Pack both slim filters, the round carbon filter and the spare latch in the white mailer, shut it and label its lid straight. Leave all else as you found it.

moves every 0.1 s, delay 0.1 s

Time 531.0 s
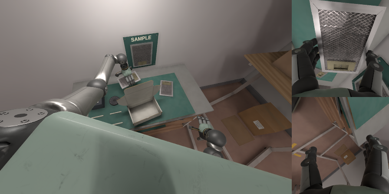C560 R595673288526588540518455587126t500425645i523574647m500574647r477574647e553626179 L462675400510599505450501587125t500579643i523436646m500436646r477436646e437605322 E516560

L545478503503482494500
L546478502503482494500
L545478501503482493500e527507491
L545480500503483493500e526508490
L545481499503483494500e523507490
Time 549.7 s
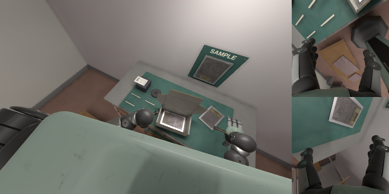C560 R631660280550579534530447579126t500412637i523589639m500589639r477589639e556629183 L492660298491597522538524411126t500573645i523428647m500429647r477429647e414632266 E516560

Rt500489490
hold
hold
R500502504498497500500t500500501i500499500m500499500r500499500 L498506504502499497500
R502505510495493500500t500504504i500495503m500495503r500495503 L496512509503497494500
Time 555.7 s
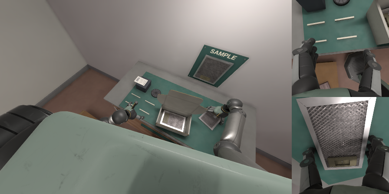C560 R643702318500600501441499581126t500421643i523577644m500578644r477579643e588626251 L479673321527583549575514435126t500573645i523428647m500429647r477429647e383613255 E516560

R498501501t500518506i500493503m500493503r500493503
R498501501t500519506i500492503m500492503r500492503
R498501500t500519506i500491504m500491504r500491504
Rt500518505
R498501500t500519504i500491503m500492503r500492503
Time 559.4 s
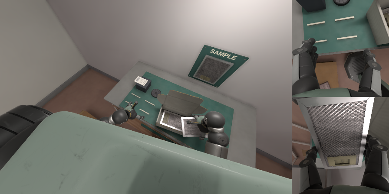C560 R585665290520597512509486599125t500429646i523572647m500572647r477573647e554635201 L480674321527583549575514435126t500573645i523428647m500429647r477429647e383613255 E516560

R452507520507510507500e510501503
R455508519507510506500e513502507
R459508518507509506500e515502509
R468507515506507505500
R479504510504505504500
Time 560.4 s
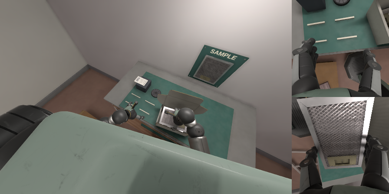C560 R554670304510597524534474590125t500429646i523572647m500572647r477573647e564636205 L480674321527583549575514435126t500573645i523428647m500429647r477429647e383613255 E516560

hold
R501500499
hold
R501499499
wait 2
R504503505503501499500
R507506511507502498500
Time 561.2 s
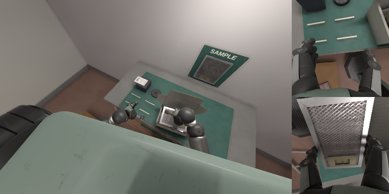C560 R554671304510597524534474590125t500429646i523572647m500572647r477573647e564636205 L480674321527583549575514435126t500573645i523428647m500429647r477429647e383613255 E516560

R509510512508502497500
R509513511507502498500
R507516507503501500500
R502516502498500501500
R499515501492500503500
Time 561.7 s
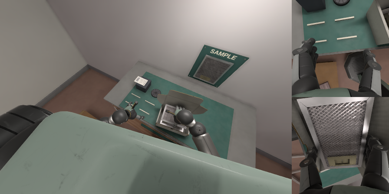C560 R557677310514593534536464586125t500429646i523572647m500572647r477573647e582633209 L479674321527583549575514435126t500573645i523428647m500429647r477429647e382613255 E516560

R498515501489499505500
R498516499489500505500
R499516499491500503500
R501517498
R501518497499500500500
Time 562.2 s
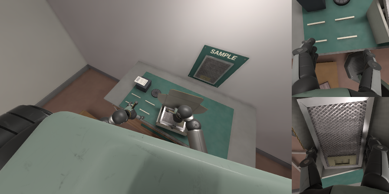C560 R558686310507598517538481591125t500429646i523572647m500572647r477573647e562637213 L480674321527583549575514435126t500573645i523428647m500429647r477429647e383613255 E516560

R501516497
R499512498
R500506498
hold
R500500499
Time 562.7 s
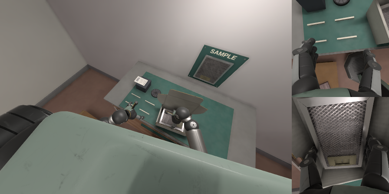C560 R557694310507598516538482591125t500429646i523572647m500572647r477573647e566637213 L480674321527583549575514435126t500573645i523428647m500429647r477429647e383613255 E516560

hold
Rt500515503i500492502m500494502r500495502
R501500499t500505502i500497501m500498501r500498501
R501501500t500499500i500501500m500501500r500501500
hold
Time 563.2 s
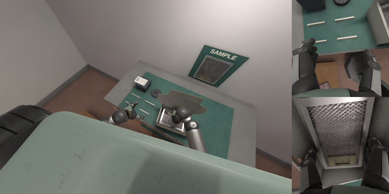C560 R557694310507598516538482591126t500429646i523572647m500573647r477573647e566637213 L480674321527583549575514435126t500573645i523428647m500429647r477429647e383613255 E516560

R501501500t500499500i500501500
Ri500502499m500502499r500502499
hold
Rm500503499r500503499
Rm500503499r500503499
Ri500503499m500503498r500504498
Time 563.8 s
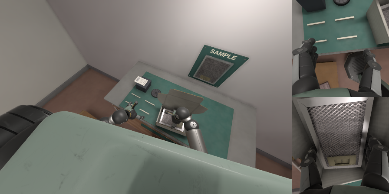C560 R558694310507598516538482591126t500427646i523573647m500573647r477573647e566637213 L480674321527583549575514435126t500573645i523428647m500429647r477429647e383613255 E516560

Rt500498499i500504498m500505497r500505497
Ri500505498r500506497
Rt500497499m500506497
Rt500496499i500505498r500506497
Rm500506498
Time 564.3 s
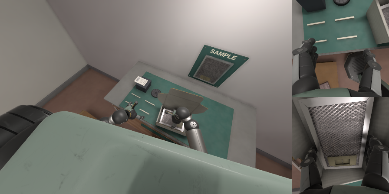C560 R558694310507598516538483591126t500427646i523574646m500575646r477575646e566637213 L480674321527583549575514435126t500573645i523428647m500429647r477429647e383613255 E516560

Ri500505498r500506497
Rt500495498
Rt500494498
Rt500493497m500505498r500505498
hold
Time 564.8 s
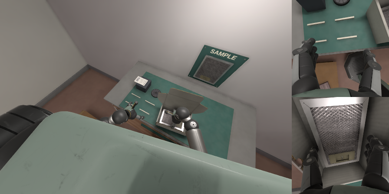C560 R558694310507599516538483591126t500428647i523576646m500576646r477576645e565637213 L480674321527583549575514435126t500573645i523428647m500429647r477429647e383613255 E516560

Rt500492496
hold
Rt500491495
Rm500506497r500506498
R500499499t500494497i500501500m500501500r500504499 L501499500t500499500i500501500m500501500r500501500
R500494499t500498499i500496501m500496501r500498502 L505500508501502501500t500495500i500504500m500505500r500504500
R500489499t500499499r500496501 L511501518501505501500
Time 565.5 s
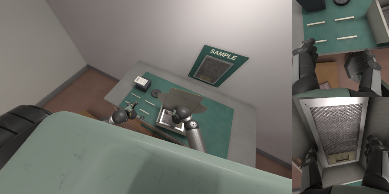C560 R557694310507598516538482591126t500428646i523575646m500576646r477576645e566637213 L480673321527583549575514435126t500573645i523429647m500429647r477429647e383613255 E516560

R500486499t500502501i500498501m500498501r500499501 L517501529502508501500i500504500r500504500
R500484499t500510503i500496502m500496502r500495502 L522501539503510502500t500498501i500501500r500501500
R501476498t500515504i500493503m500493503r500493503 L524500545502511502500t500501500e535522529
R500467496r500493502 L525498547501512502500t500499500m500501500e538519535
R498462487t500493497i500502499m500502499r500502499e476499494 L524498547501512503500t500493502i500503501m500504501r500503501e539515539
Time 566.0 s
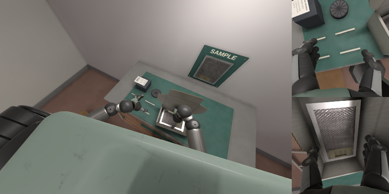C560 R558688310507598516538482591122t500431647i523571648m500571648r477572648e561637213 L488674336531582548565518427117t500568646i523433647m500434647r477434647e395622265 E516560

R500463477501502500500t500491497e479498484 L524497547500513502500t500500499i500499500m500499500r500499500e540509543
R515472470505505499500t500496498i500502499m500502499r500502499e492495469 L525497546499513502500t500496500i500502500m500502500r500502500e540504546
R531482468508508498500t500494498i500502499m500502499r500501499e504491459 L528498544498513502500t500502498i500499499m500498499r500499499e541497548
R543491471509510497500i500501499e509489458 L533501540497513502500t500499500m500501500
R550495477510511497500t500495498m500501499r500501499 L538505536496513501500t500503499i500499499m500498499r500499499
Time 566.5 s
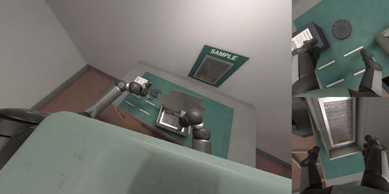C560 R562670299509597521542477588120t500432647i523570648m500570648r477571648e554635199 L502673362538584539546520413112t500565646i523434647m500436647r477435647e417626288 E516560

R552496482511511496500 L539513529495512500500m500499500
R552495484512511495500 L537517523495511500500
R552493489514512495500 L529516514496508500500m500499500
R550491494515512495500 L519511507498504500500
R550487499515512495500e510492487 L508506502499502500500
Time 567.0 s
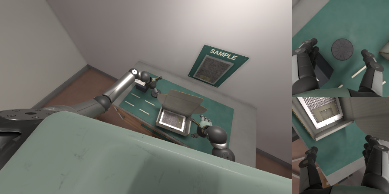C560 R591666289523589539557455569126t500427645i523571647m500571647r477571647e556627180 L523680379545587521524511404116t500567645i523434646m500434647r477434646e439619307 E516560

R548484504515511495500e501498496 L502501500
R545481508515511495500e504499500
R543478510515511494500
R541477510515510495500
R537479509514509495500
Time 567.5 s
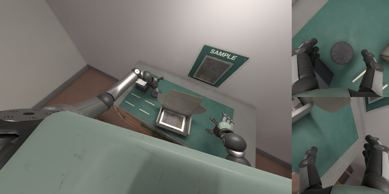C560 R615658292539574555563435543126t500427645i523571647m500571647r477571647e560625177 L526682380545587519522510403116t500568645i523434646m500434647r477434646e442618309 E516560

R529483507511507496500
R519488504508506497500
R509493501
hold
hold
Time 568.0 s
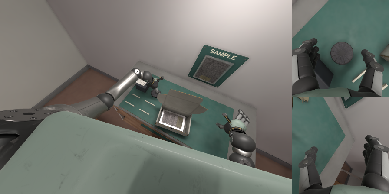C560 R631648296552559562562424520126t500427645i523571647m500571647r477571647e560627180 L525682380545587520522510403116t500568645i523434646m500434647r477434646e442618309 E516560

hold
hold
hold
R498499500
hold
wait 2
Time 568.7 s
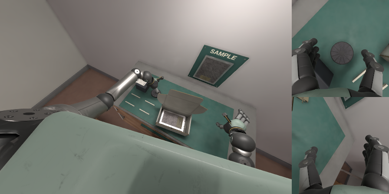C560 R631648296552559562562424520126t500427645i523571647m500571647r477571647e560627180 L525682380545587520522510403116t500568645i523434646m500434647r477434646e442618309 E516560

L499507499
L498516498
L498524497
L498528497500499500500
L498527497
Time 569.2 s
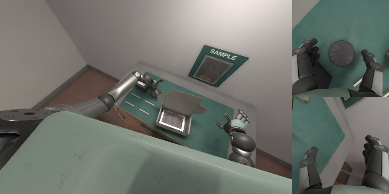C560 R631648296552559562562424520126t500427645i523571647m500571647r477571647e560627180 L525690380545587519522510403116t500568645i523434646m500434647r477434646e442618308 E516560

L499521497
L499515499
L499511499
L499508500
L499509498
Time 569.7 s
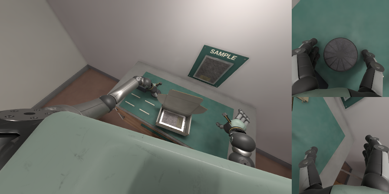C560 R631648296552559562562424520126t500427645i523571647m500571647r477571647e560627181 L525699380545587519523510403117t500569644i523434646m500434647r477434646e445619308 E516560

L499509498t500498501
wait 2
Lt500497501
hold
L499504497t500496502
L498500497r500500501
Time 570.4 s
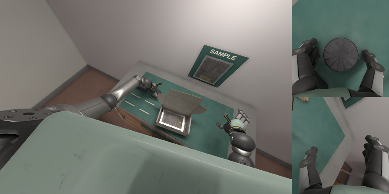C560 R631648296552559562562424520126t500427645i523571647m500571647r477571647e560627181 L525699381546587518523508403118t500569644i523434646m500434647r477434646e446618309 E516560

L498500497t500496502
hold
Lr500501500
Lt500497501
L499501499t500497500i500502500m500502500
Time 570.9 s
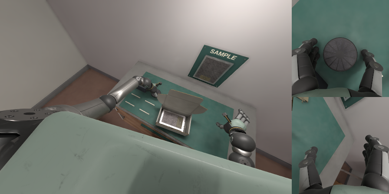C560 R631648296552559562562424520126t500427645i523571647m500571647r477571647e560627181 L525699380545587519523509403116t500567645i523434646m500434647r477434647e445619308 E516560

Lt500495500i500506500m500505500r500503500
L499502499t500492500i500509500m500508500r500507500
R499499499 Lt500489500i500511500m500510500r500510500
Lt500488500i500511500m500511500r500511500
Lt500489500i500506500m500505500r500510500
Lt500490500i500505500m500505500r500504500
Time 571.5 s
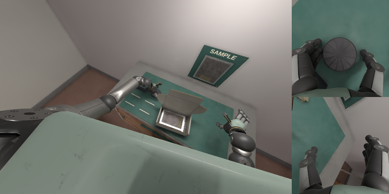C560 R631648296552559562562424520126t500427645i523571647m500571647r477571647e560627181 L525699379545587519523509403100t500562644i523446646m500445647r477443647e445619308 E516560

Lt500491500m500504500r500505500
Lt500498501m500501500r500501500
Lt500497501i500503500m500502500r500505500
Lt500492502i500506501m500504501r500508501
Lt500489502i500506501m500506501
Lt500486501i500509500m500509500r500512500
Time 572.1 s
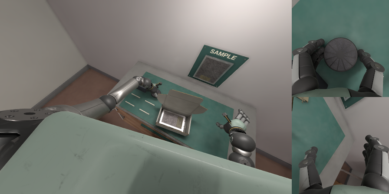C560 R631648296552559562562424520126t500427645i523571647m500571647r477571647e560627181 L525699380545587519523510403089t500557645i523452646m500451647r477447646e445619307 E516560

Lt500485500r500513500
Li500505499
Lt500488500r500511500
Lt500491500i500499500m500504500r500510500
Lt500494500i500497500r500509500
Lt500495500m500502499r500508500
Lt500496500i500497500r500507500
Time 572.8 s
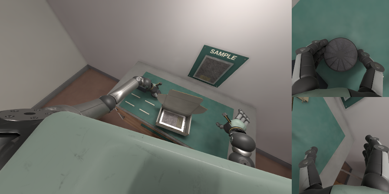C560 R631648296552559562562424520126t500427645i523571647m500571647r477571647e560627181 L525699380545587520523510403086t500556645i523459646m500453647r477447646e445619307 E516560

Lt500496501m500501500
Lt500497500i500498500r500506500
Lt500497501
L498500499i500498500m500501500
L498497498
L499492498t500497500
L499488499t500497500r500505500
L499484500
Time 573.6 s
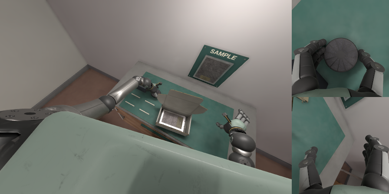C560 R631648296552559562562424520126t500427645i523571647m500571647r477571647e560627180 L524697379545587520523510403087t500558645i523456646m500453646r477448646e444620307 E516560

L498477498e493498503
L496469496e489499502
L487467489501499500500e481504494
L477469480501498500500e472508486
L469474471501498500500
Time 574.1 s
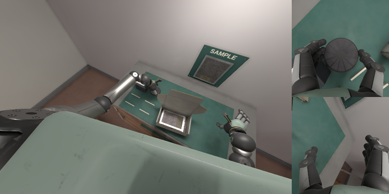C560 R631648296552559562562424520126t500427645i523571647m500571647r477571647e560627180 L520683376544587521524512404087t500558644i523456646m500453646r477448646e437620305 E516560

L466477466502497500500
L468482461502496500500
L472484457501496500500
L479487453500495500500
L487490450500495500500
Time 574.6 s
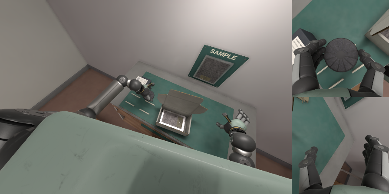C560 R631648296552559562562424520126t500427645i523571647m500571647r477571647e560627180 L504672356542586528531515406087t500558644i523456646m500453646r477448646e419626290 E516560

L499492448500495500500
L510492449500494500500
L521493451499494500500
L529494455499494500500
L535495462499495500500e521509487
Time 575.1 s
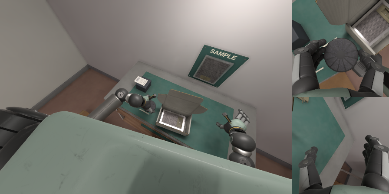C560 R631648296552559562562424520126t500427645i523571647m500571647r477571647e560627181 L509668330539586532541515410087t500558644i523456646m500453646r477448646e414630274 E516560

L540496466498496500500e522507498
L544496471498496499500e524504510
L545499476498496499500e526502520
L547502481499496500500
L549503483499497500500
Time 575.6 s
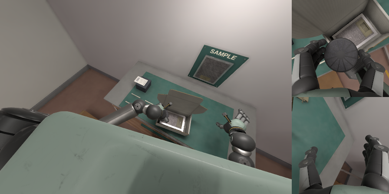C560 R631648296552559562562424520126t500427645i523571647m500571647r477571647e560627181 L532667314537587533548512413087t500558644i523456646m500453646r477448646e427633275 E516560

L547505485499497499500
L543506487499497499500
L533506491499498499500
L522504493
L509501496
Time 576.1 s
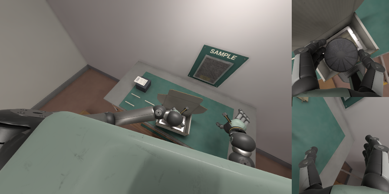C560 R631648296552559562562424520126t500427645i523571647m500571647r477571647e560627181 L554671308535588533553511416087t500558644i523456646m500453646r477448646e445631288 E516560

L501499499
hold
hold
hold
hold
hold
